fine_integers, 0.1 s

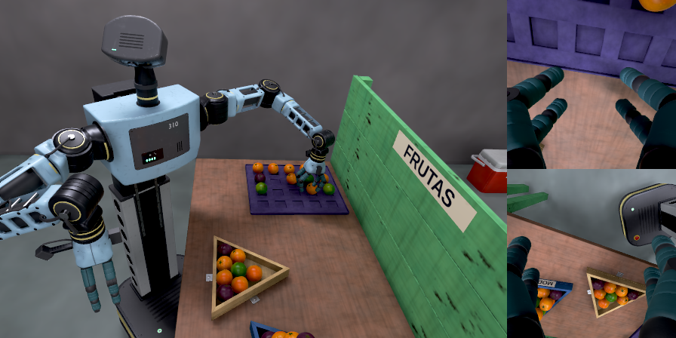R 402 -316 324, 0 0 -100, -96 29 0, 112, tips 19 -66 131, 19 66 131, -19 66 131, -19 -66 131. L 353 511 129, -2 -10 -99, 52 85 -9, 53, tips 19 35 131, 19 -34 131, -19 -34 131, -19 34 131. Base. Camera 891 -398 928, -56 59 -58, 68 73 8
40193,-31620,32425,-18656,25247,-32,11170,1857,-6586,13115,1857,6570,13121,-1857,6569,13122,-1857,-6570,13121,35251,51132,12922,8415,30132,-1571,5258,1855,3472,13074,1857,-3406,13075,-1857,-3425,13080,-1857,3434,13069,0,0,0

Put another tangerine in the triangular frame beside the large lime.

40197,-31621,32427,-18658,25252,-46,11170,1857,-6583,13117,1857,6567,13123,-1857,6567,13123,-1857,-6567,13123,32848,57633,12448,9747,29797,-421,5296,1855,3490,13075,1857,-3441,13078,-1857,-3462,13083,-1857,3469,13072,-10,-3,0
